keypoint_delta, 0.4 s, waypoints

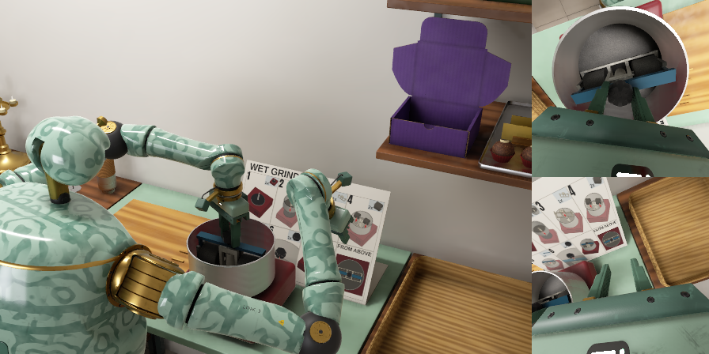R 145 844 1242, 33 82 46, 81 0 -59, 36. L -103 921 1349, 0 100 -1, -57 0 82, 38. Base. Camera 1133, -1 49 87, 100 2 0

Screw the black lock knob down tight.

R500500500 L500500502528499472475499528 B500500500
